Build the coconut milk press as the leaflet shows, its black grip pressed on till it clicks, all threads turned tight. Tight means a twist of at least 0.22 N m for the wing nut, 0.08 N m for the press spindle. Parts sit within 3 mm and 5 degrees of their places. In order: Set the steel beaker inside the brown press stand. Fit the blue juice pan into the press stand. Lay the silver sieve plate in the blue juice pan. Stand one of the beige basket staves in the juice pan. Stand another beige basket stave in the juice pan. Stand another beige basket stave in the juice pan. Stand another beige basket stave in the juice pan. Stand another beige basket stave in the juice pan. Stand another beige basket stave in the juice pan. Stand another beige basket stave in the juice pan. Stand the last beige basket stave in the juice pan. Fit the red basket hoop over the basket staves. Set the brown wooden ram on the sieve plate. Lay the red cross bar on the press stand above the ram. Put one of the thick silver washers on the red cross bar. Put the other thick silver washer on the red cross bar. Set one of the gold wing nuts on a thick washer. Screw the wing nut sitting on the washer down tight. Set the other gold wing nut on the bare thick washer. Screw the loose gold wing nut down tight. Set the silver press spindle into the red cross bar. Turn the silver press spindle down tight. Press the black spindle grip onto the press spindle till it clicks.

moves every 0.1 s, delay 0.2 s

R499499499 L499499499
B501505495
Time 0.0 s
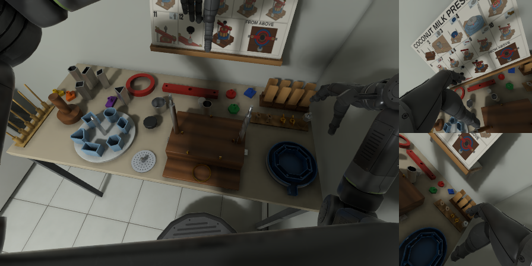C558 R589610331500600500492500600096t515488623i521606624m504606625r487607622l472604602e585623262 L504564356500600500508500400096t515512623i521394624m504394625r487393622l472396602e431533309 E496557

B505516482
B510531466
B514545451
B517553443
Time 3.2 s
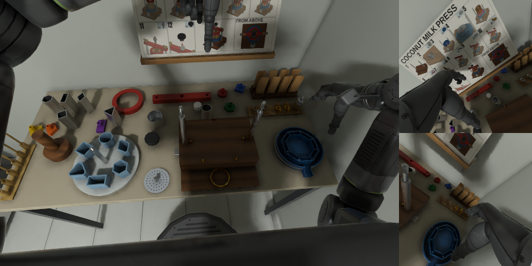C558 R589610331500600500492500600096t515488623i521606624m504606625r487607622l472604602e585623262 L504565356500600500507500400096t515511623i524399625m506396625r490460568l478461561e431533309 E496557

L483523501499515500500t500496500i500503500m500505500
L480529501499518499500t500499500i500502500m500501500
L479532500499520499500t500492501i500506500m500504500r500500498l501500499
L479534499499521499500t500498500i500501500m500501500r500500499
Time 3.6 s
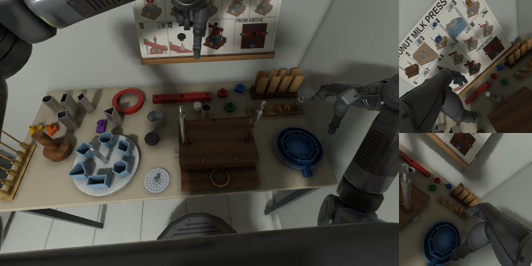C558 R589610331500600500492500600096t515488623i521606624m504606625r487607622l472604602e585623262 L499573357499600499490499400076t515499624i524408625m506408625r490460567l478461560e424538308 E496557

L479534498499521500500t500491501i500503501m500505500r500500499l500500499
L479535497500520499500t500502499i500498500m501500500r500500501e470522487
L478535497500520499500
L478536496500521499500m500498500l500500501
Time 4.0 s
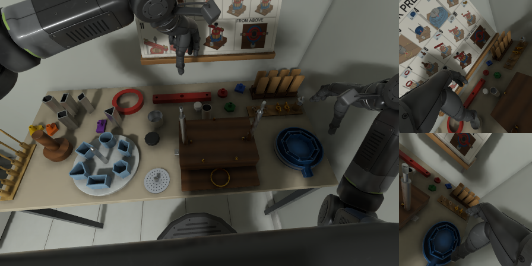C558 R589610331500600500492500600096t515488623i521606624m504606625r487607622l472604602e586623262 L491586357499600497463497407067t515494625i524412626m506411625r490460565l479461559e411549305 E496557

L478537496500521500500
L478538495500520500500
L478538496500520499500
L478539496500521499500
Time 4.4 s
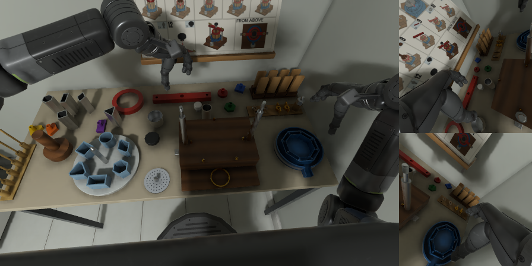C558 R589610331500600500492500600096t515488623i521606624m504606625r487607622l472604602e586623262 L483601356499600498438498421072t515497624i524410625m506410625r490460566l478461560e401557299 E496557

L478540498500521499500
L478541499501521500500
L478540502501520500500
L477541505501521500500
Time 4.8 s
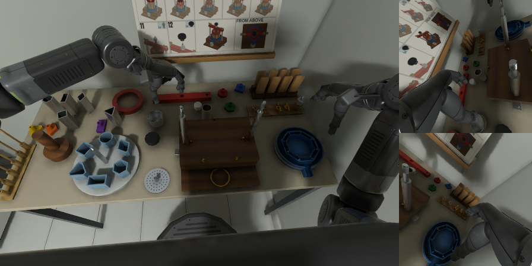C558 R589610331500600500492500600096t515488623i521606624m504606625r487607622l472604602e586623262 L474617355500600497419498441072t515497624i524410625m506409625r490460566l478461560e395566293 E496557

L476541508501521500500e506518498
L475542510501521500500
L476539511501520499500
L479534510501518499500
